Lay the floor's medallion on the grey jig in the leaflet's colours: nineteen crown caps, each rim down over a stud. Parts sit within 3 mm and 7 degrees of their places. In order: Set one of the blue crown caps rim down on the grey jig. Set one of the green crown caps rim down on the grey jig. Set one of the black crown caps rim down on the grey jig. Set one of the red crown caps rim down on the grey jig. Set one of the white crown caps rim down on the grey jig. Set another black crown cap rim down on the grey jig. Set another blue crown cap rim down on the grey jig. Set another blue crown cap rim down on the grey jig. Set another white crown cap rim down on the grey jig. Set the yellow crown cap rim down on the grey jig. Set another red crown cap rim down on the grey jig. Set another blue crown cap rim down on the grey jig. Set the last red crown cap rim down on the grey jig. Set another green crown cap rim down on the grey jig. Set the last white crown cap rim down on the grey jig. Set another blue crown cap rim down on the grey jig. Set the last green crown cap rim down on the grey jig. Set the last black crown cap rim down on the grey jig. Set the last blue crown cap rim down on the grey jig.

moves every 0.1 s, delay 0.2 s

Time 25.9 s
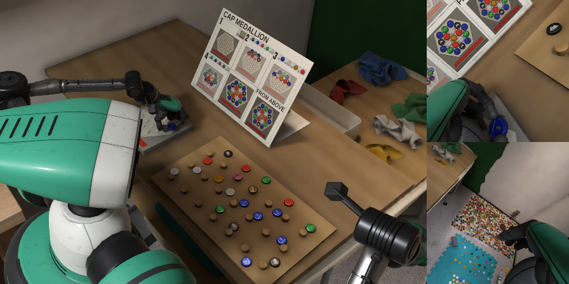C544 R578674350499600500582501557096t515488623i521606624m504606625r487607622l472604602e513672283 L468756525498600498411497455013t517473607i518435608m506456567r490459560l479460554e368694491

L485499544
L487500540
L491501530
L494501521501500500500
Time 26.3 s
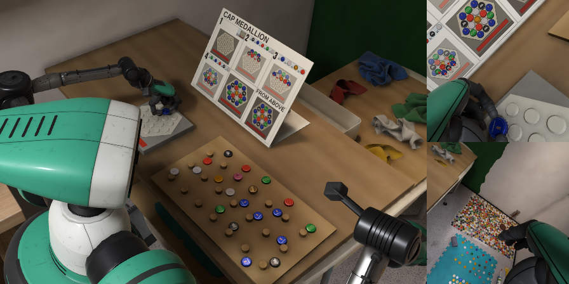C544 R578674350499600500582501557096t515488623i521606624m504606625r487607622l472604602e513672283 L462756543497600498411497455013t517473607i518435608m506456567r490459560l479460554e370695492

L497501510
hold
hold
hold
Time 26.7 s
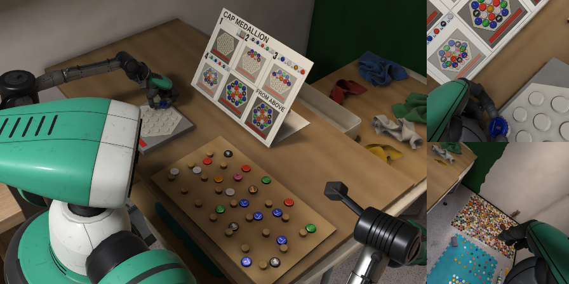C544 R578674351499600500582501557096t515488623i521606624m504606625r487607622l472604602e513672283 L459756553497600498411497455013t517473607i518435608m506456567r490459560l479460554e372696494

L500506501
L500511501
L500510501
hold
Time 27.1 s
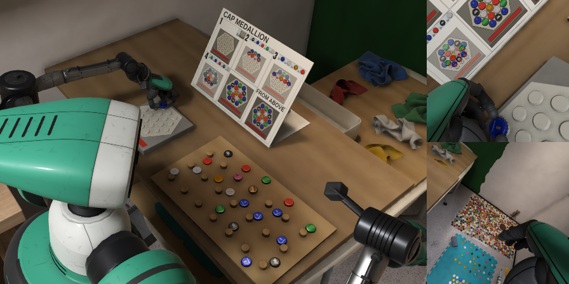C544 R578674350499600500582501557096t515488623i521606624m504606625r487607622l472604602e513672283 L459757553497600499411497455013t517473607i518435608m506456567r490459560l479460554e373696494

hold
hold
Lt500499499i500502499
L500499500t500500499i500501500
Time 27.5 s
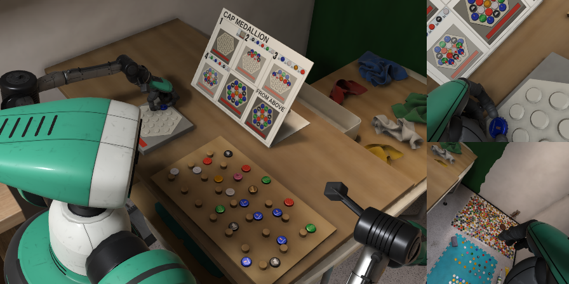C544 R578674350499600500582501557096t515488623i521606624m504606625r487607622l472604602e513672283 L459760553497600499411497455012t517473607i518435608m506456567r490459560l479460554e373696494

Lt500501500i500499500
L500498500t500502500i500498500
L500495500t499504500i499495500m500500501r500500501l500500501
L501493499t499506501i499492500m500500504r500501503l500501502
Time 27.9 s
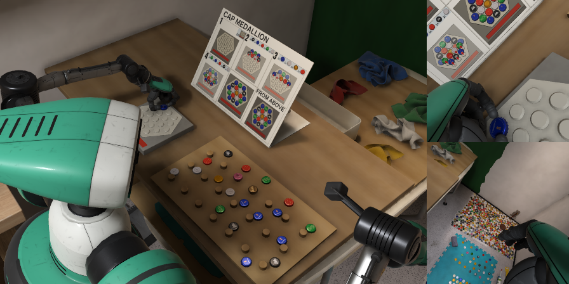C544 R578674351499600500582501557096t515488623i521606624m504606625r487607622l472604602e513672283 L459759553497600499411497455013t517474607i518435608m506456567r490459560l479460554e373696494

L503493494500502500500t499504500i499494500m500500506r500501504l500501504
L506495486500504500500m500500505r500501503
L511497475500507500500m500500503
L515499466500509500500m500500502r499500502l500500501
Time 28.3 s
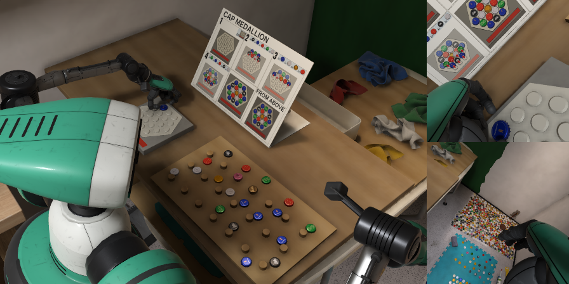C544 R578674351499600500582501557096t515488623i521606624m504606625r487607622l472604602e513672283 L460757552497600499411497455022t516479607i517427608m506456571r491460563l479461557e373696494

L519499458500512500500
L521499452500514500500r500500501
L523500449500514500500
L524500449499514500500l501500501
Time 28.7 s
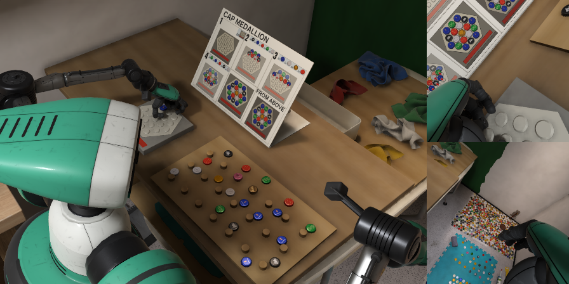C544 R578674351499600500582501557096t515488623i521606624m504606625r487607622l472604602e513672283 L465757540497600500406497467023t516479607i517427608m506456574r490460565l478461559e371695493

L524500449499515500500
L523500449499515500500
L523500449500514500500
L523499449500514500500
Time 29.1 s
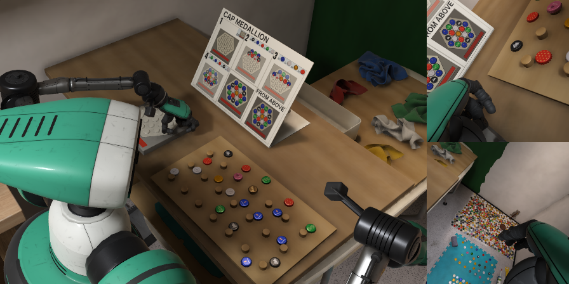C544 R578674350499600500582501557096t515488623i521606624m504606625r487607622l472604602e513672283 L475757519497600500401497486023t516480607i517427608m506456574r490460566l479461560e373696494

L523499449499515500500
L523500449499515500500
L523500449500514500500e526506511
L523500449500514500500e529505511
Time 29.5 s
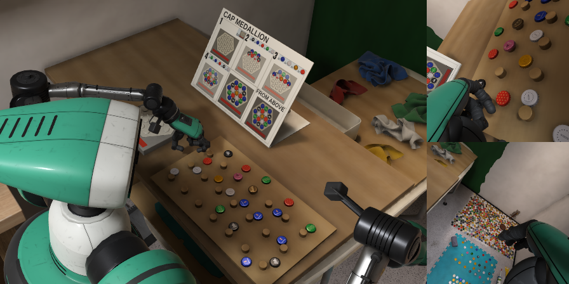C544 R578674350499600500582501557096t515488623i521606624m504606625r487607622l472604602e513672283 L485757496497600500401497510023t516480607i517427608m506456574r490460566l479461560e379698497

L524499449500514499500e533504511
L523500449500514500500
L523500449500515500500
L523499450500515500500
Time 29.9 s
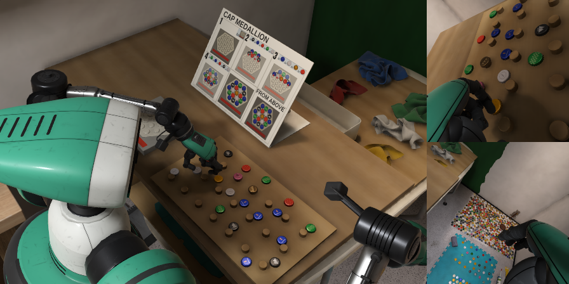C544 R578674350500600500582501557096t515488623i521606624m504606625r487607622l472604602e513672282 L495757475497600501404497529023t516480607i517427608m506456574r490460566l479461560e391700502

L521500454499513499500
L518500460499511499500
L513505471500508500500
L509509480500505500500e521503499
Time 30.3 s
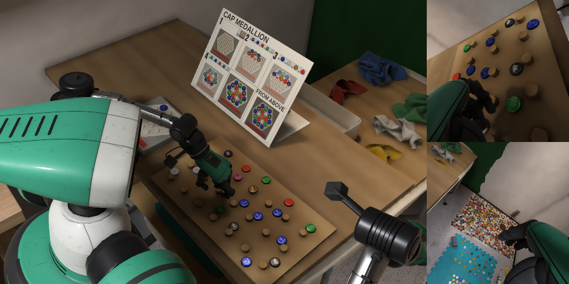C544 R578674350499600500582501557096t515488623i521606624m504606625r487607622l472604602e513672283 L504757456497600501412497547023t516480607i517427608m506456574r490460566l479461560e408704504

L504508490
L501503497500501499500
hold
hold
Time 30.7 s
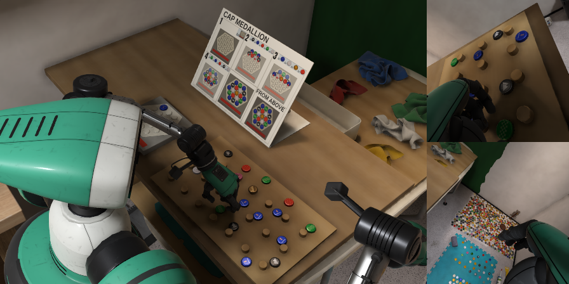C544 R578674351499600500582501557096t515488623i521606624m504606625r487607622l472604602e513672283 L507760448497600501415497552023t516480607i517427608m506456574r490460566l479461560e417706504

hold
L501507500
L501514499
L501515499
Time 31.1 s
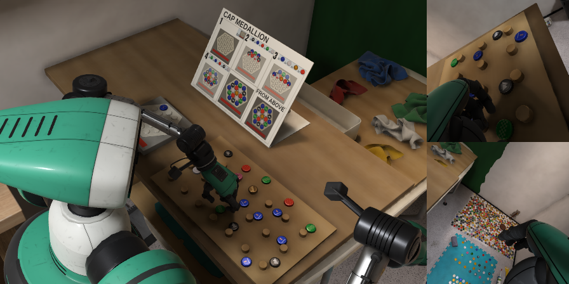C544 R578674350499600500582501557096t515488623i521606624m504606625r487607622l472604602e513672283 L507760448498600502415497553023t516480607i517427608m506456574r490460566l479461560e416706504

L500509500
L500504500
hold
hold
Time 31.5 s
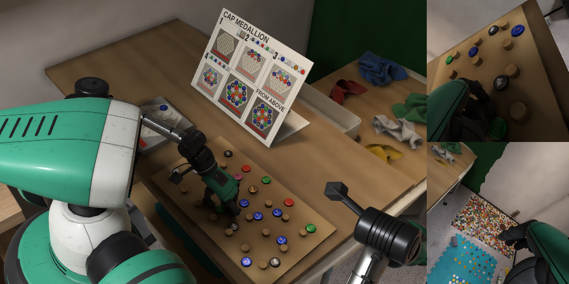C544 R578674351499600500582501557096t515488623i521606624m504606625r487607622l472604602e513672283 L508764448498600502415497553023t516480607i517427607m506456574r490460566l479461560e417708504

hold
Lt501495500i500504501
hold
Li501504501
Lt500498500i500505501
Li500504501
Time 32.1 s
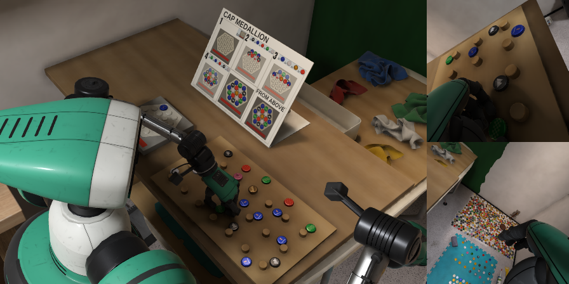C544 R578674350499600500582501557096t515488623i521606624m504606625r487607622l472604602e513672283 L508764448498600501415498553018t517476607i517430607m506456574r490460566l479461560e417708504

Lt500498500i500504501
Lt501497500i501505501
Lt500499499i500500501
Li500502499m500500499r500500499l500500499
Lt500498498m500500497r500500497l500500497
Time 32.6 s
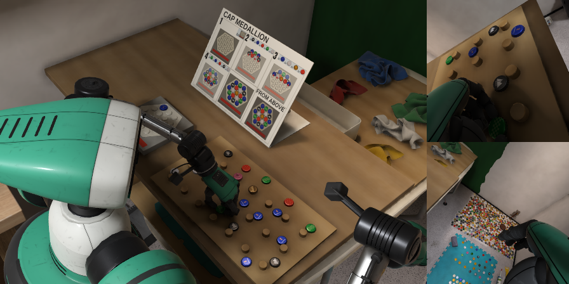C544 R578674350499600500582501557096t515488623i521606624m504606625r487607622l472604602e513672283 L508764448498600501415498553013t517474607i518435608m506456574r490460566l479461560e417708504

L499500501t500497499i500504499
L499498501m500500497r500500497l500500497
L499492501m500500497r500500497
L500486500m500500497l500499498
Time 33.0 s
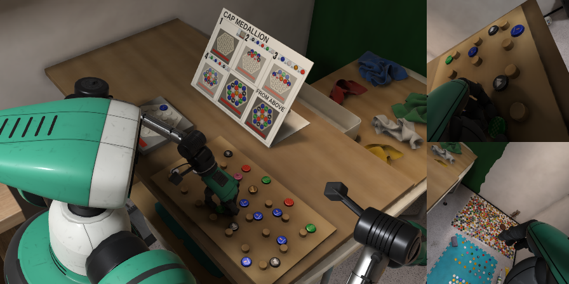C544 R578674350499600500582501557096t515488623i521606624m504606625r487607622l472604602e513672283 L508764448498600501415498553013t517473606i517434607m507456572r490460563l479461557e417708504

L497485503
L492490509i501504498m500500497r500499499l500499498
L485495519
L477498529
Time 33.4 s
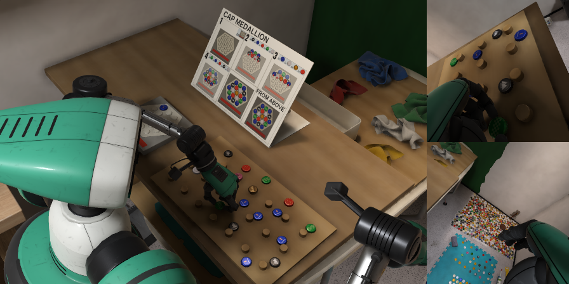C544 R578674350499600500582501557096t515488623i521606624m504606625r487607622l472604602e513672283 L507760449498600502415497553013t517473607i517435608m507456568r490460560l479460555e416707504

L470499536r499499499
L465500541
L463500543
L463500545
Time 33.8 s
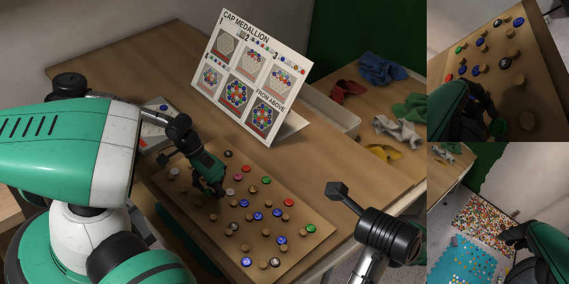C544 R578674351499600500582501557096t515488623i521606624m504606625r487607622l472604602e513672283 L497759461498600502415498553013t517473607i518435608m507456566r490459559l478459553e403704504

L468500547t500498499i500502500
L473500550t500498500
L479500553t500497501i500503502m500500508r500501507l501502506
L483499555t500496501i500503501
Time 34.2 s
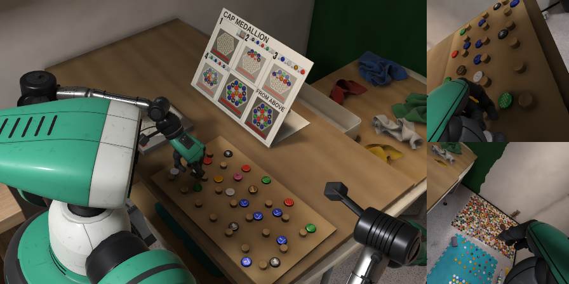C544 R577674350499600500582501557096t515488623i521606624m504606625r487607622l472604602e513672283 L483759480498600502415498553007t517470605i518439606m507456566r490458559l478459553e384700499

L485497556t500496501i500504501
L489496542t500496500i500505500
L495498520500500500500i500505500
Lt501497500i501505500
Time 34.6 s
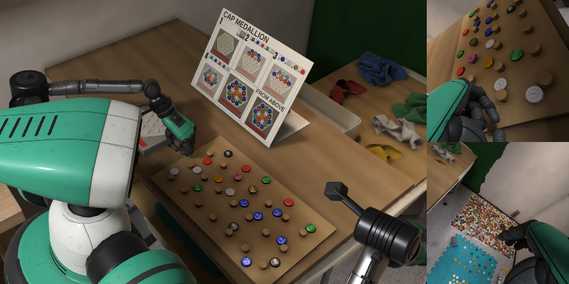C544 R578674351499600500582501557096t515488623i521606624m504606625r487607622l472604602e513672283 L476758502498600502415497553001t517466607i518443608m507457574r490459566l479461559e378698497

Lt500498500i500504500
L500499499500500500500t500502500i499495500
L502500496t500508500i499488499
L504500490t499513500i498483499
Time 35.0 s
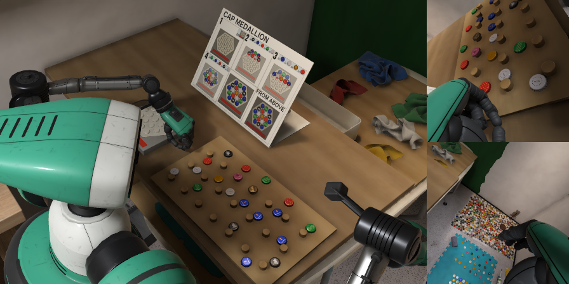C544 R578674350499600500582501557096t515488623i521606624m504606625r487607622l472604602e513672283 L475758504498600501415497553000t518463607i519448608m507456574r490459566l479461559e378698497

L508501480t499513501i498485500
L512500471t499509501
L516500463500501500500t500505499
L518500458t500502499
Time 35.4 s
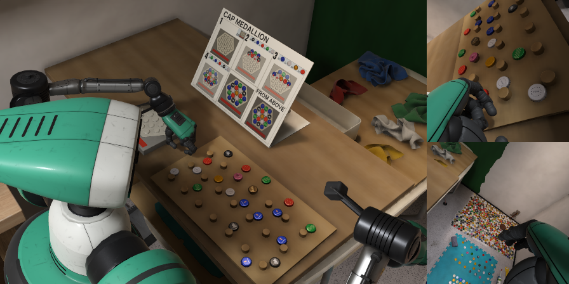C544 R578674351499600500582501557096t515488623i521606624m504606625r487607622l472604602e513672283 L477758499498600501415498553019t517477607i517429608m507456574r490459566l479461559e379698497

L519501456500501500500
L518501456
L517500460
L515500465
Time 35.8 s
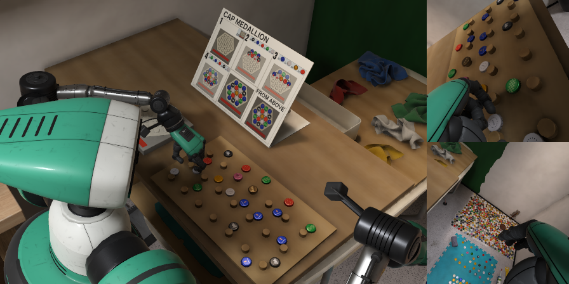C544 R578674350499600500582501557096t515488623i521606624m504606625r487607622l472604602e513672283 L485759482498600501416497554023t517480606i516427608m507456574r490459566l479461559e383700499

L511501474500501500500
L507503481
L503502490
hold
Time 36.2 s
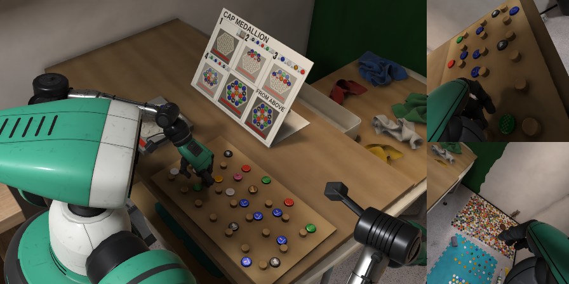C544 R578674350499600500582501557096t515488623i521606624m504606625r487607622l472604602e513672283 L490759469498600501416497555023t517480606i516427608m507456574r490459566l479461559e391703502

hold
hold
L500507501500502500500
L500514501500505500500
L500514501
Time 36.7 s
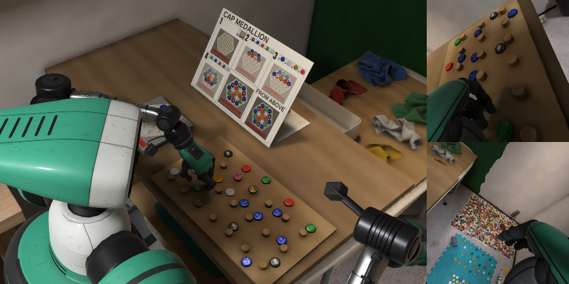C544 R578674350499600500582501557096t515488623i521606624m504606625r487607622l472604602e513672283 L491759467498600501416497555023t517480606i516427608m507456574r490459566l479461559e392704502

L500508500
L500503500
hold
hold
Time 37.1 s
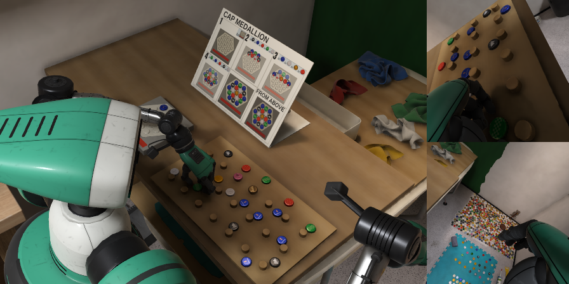C544 R578674351499600500582501557096t515488623i521606624m504606625r487607622l472604602e513672283 L491764468498600501419497558023t517480606i516427608m507456574r490459566l479461559e393705502

hold
Lt501495500i501505500
hold
Lt500496500i500505500
Lt500498500i500505500
Lt500498500i501505500
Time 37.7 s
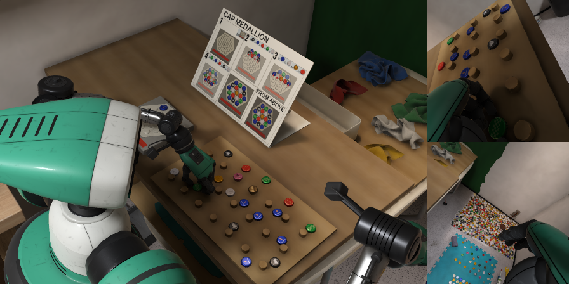C544 R578674350499600500582501557096t515488623i521606624m504606625r487607622l472604602e513672283 L491764468498600501419497558019t517477606i517430608m507456574r490459566l479461559e393705502

Lt500498500i500505500
L500500500t500499500i500501500
Lt500499499i500502499m500500499r500500499l500499499
Lt500498498i501503498m500500497r500500497l500500498
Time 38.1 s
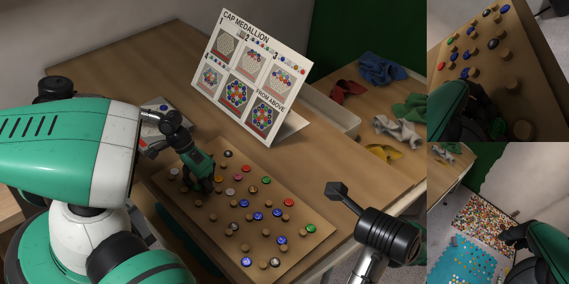C544 R578674350499600500582501557096t515488623i521606624m504606625r487607622l472604602e513672283 L491764468498600501419497558013t517474607i518435608m507456574r490459566l479461559e393705502

Lt500497499i501504499l501500497
L500499500m500500497r500500497l501500497
L500497500m500500497r500500497
L500492500
L500485500m500500497r500499498l500499498e499492501
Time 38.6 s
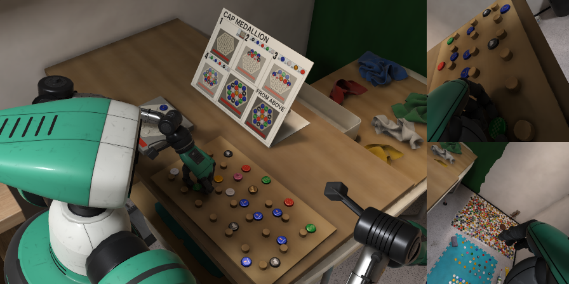C544 R578674351499600500582501557096t515488623i521606624m504606625r487607622l472604602e513672283 L491764468498600501419497558013t518474607i518435608m507456571r490459563l479461557e393705502

L497484503
L492489508
L485496518
L478499529
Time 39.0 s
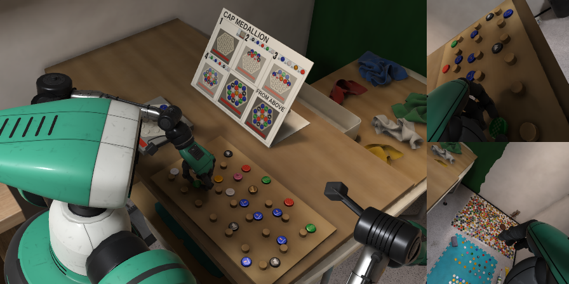C544 R578674351499600500582501557096t515488623i521606624m504606625r487607622l472604602e513672283 L491760468498600502419497558013t518473607i518435609m507456567r490459560l479460554e392703502

L476500540
L478500547
L481500552
L484498554
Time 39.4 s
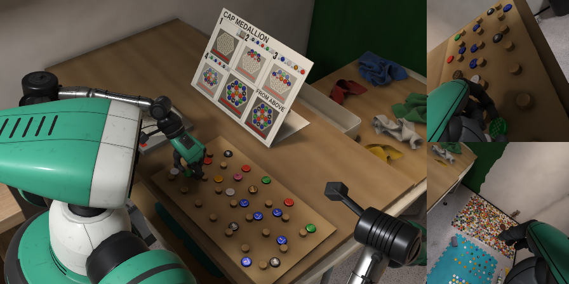C544 R578674350499600500582501557096t515488623i521606624m504606625r487607622l472604602e513672283 L483758479498600502419497558012t518473607i518435609m507456567r490459560l479460554e383700499

L487497555
L487496554500500500500
L487496554
L486498554
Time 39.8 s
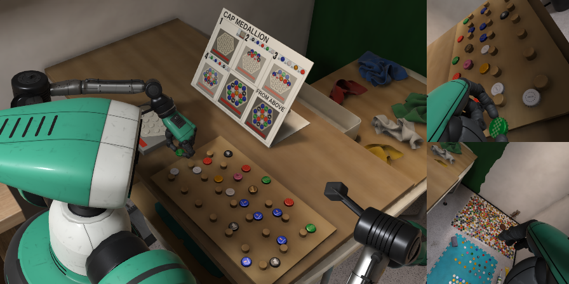C544 R578674350499600500582501557096t515488623i521606624m504606625r487607622l472604602e513672283 L477758498498600501419498558012t518473607i518435609m507456567r490459560l479460554e379698497

L486500554
L487500555
L487499553
L488500549e521503507
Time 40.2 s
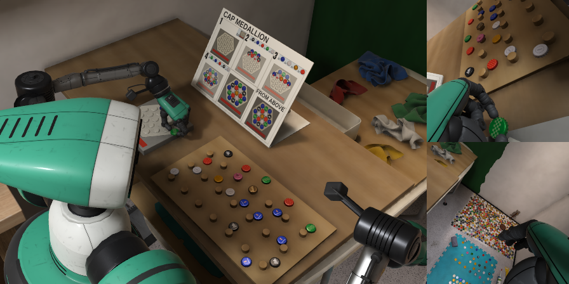C544 R578674350500600500582500557096t515488623i521606624m504606625r487607622l472604602e513672283 L470757522498600501419498558012t518473607i518435609m507456567r490459560l479460554e382700499

L490500541501500500500e521502507
L493501530e517501505
L496502517
L498500507
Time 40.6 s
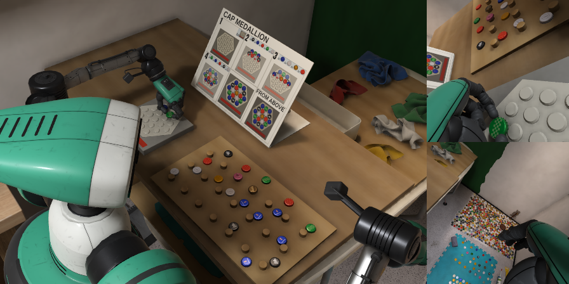C544 R578674351500600500582500557096t515488623i521606624m504606625r487607622l472604602e513672283 L465757542498600501419498558012t518473607i518435609m507456567r490459560l479460554e390701502

hold
L500500500
hold
hold
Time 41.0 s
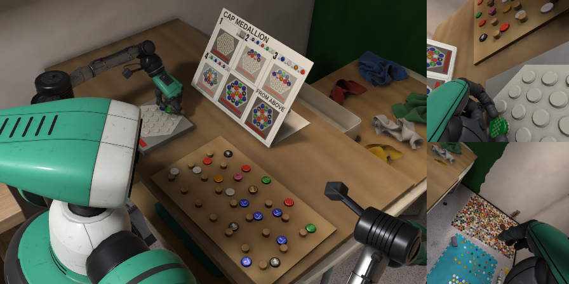C544 R578674351499600500582501557096t515488623i521606624m504606625r487607622l472604602e513672283 L464758547498600501419498558012t518473607i518435609m507456567r490459560l479460554e393702502

L501503499
L501505499
L501504499
hold
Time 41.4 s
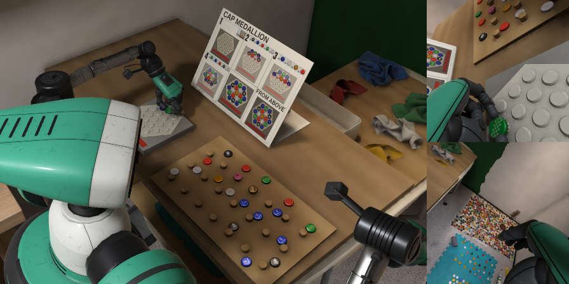C544 R578674351499600500582501557096t515488623i521606624m504606625r487607622l472604602e513672283 L464758547498600501419497558012t518473607i518435609m507456567r490459560l479460554e393702502

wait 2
L500500500t500499500i500503499
Lt500500501i500501500
L500499500t500501500i500499500
Lt500502500i500498500
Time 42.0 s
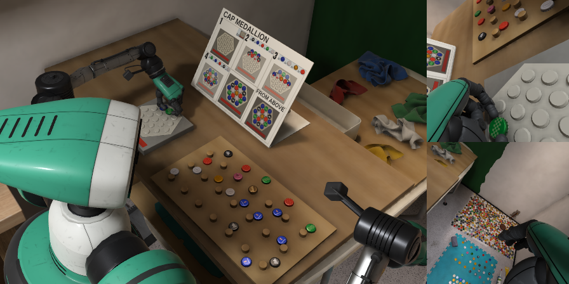C544 R578674350499600500582501557096t515488623i521606624m504606625r487607622l472604602e513672283 L465759547498600502419497558012t518473607i518435609m507456567r490459560l479460554e393702502

L500496500t500503500i500497500
L500493499t499507501i499492499m500500503r500500502l500500502
L502493494t499505500m500500505r500501504l500502503
L506497487t499503499m500500506r500501505
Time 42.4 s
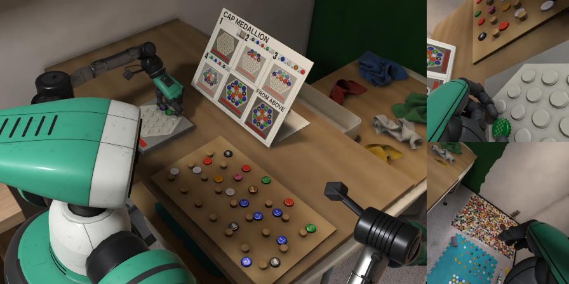C544 R578674351499600500582501557096t515488623i521606624m504606625r487607622l472604602e513672283 L465759547498600501419497558015t518475607i518434609m507456567r490459560l479460554e393702502

L511499476t500500499r500501503l501501502
L515500467500501500500r500500502l501500502
L518500458m500500501
L520500453
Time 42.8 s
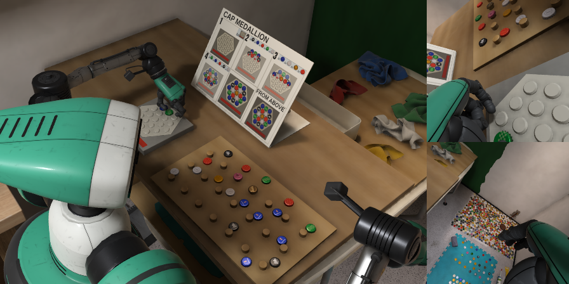C544 R578674350499600500582501557096t515488623i521606624m504606625r487607622l472604602e513672283 L466757543498600502419497558024t516480607i517426608m507456572r490460564l478462557e391701502

L522499450l500499501
L523499450500501500500
L523500450
L523500450
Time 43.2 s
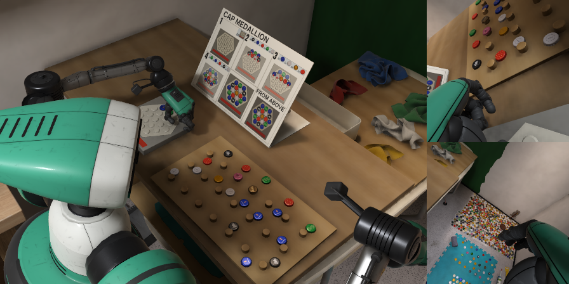C544 R578674350499600500582501557096t515488623i521606624m504606625r487607622l472604602e513672283 L475757524498600502419497559023t517480607i517426608m507456574r490460566l479462559e387701500

L523500450
L523499450499501499500e509501503
L522499450e514501504
L522499451500501500500e518502505
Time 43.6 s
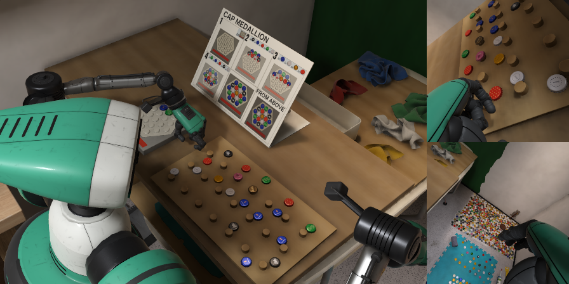C544 R578674351499600500582501557096t515488623i521606624m504606625r487607622l472604602e513672283 L485757503498600502420497560023t517480607i517426608m507456574r490460566l479461559e388701501

L522501450
L523500450500501500500
L523499450
L522499451
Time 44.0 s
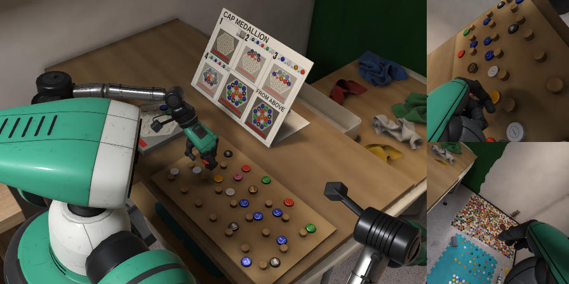C544 R578674350499600500582501557096t515488623i521606624m504606625r487607622l472604602e513672283 L494757483498600502421497561023t517480607i517426608m507456574r490460566l479461559e395703503

L522500450
L522500450500501500500e538505501
L523500450e541504499
L523499451500501499500e542504496
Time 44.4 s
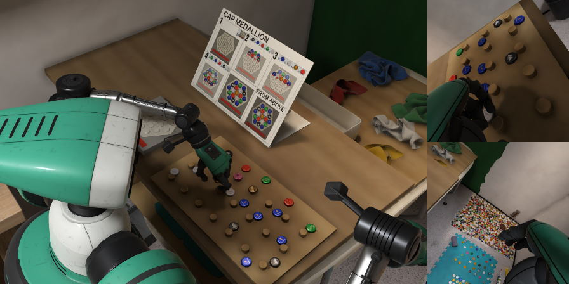C544 R578674351499600500582501557096t515488623i521606624m504606625r487607622l472604602e513672283 L502757465498600502421497561023t517480607i517426608m507456574r490460566l479461559e407706504

L520500455e539505494
L517500462
L512504472
L509507481
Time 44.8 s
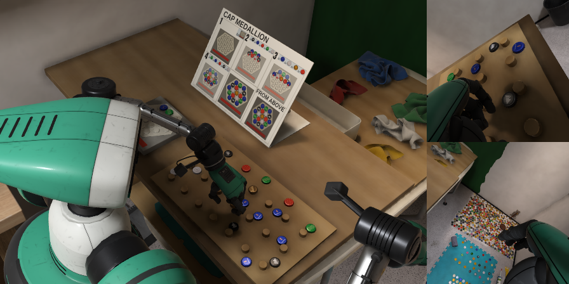C544 R578674350499600500582501557096t515488623i521606624m504606625r487607622l472604602e513672283 L511757445498600502422497562023t517480607i517426608m507456574r490460566l479461559e425708503

L504506490
hold
hold
L500500501
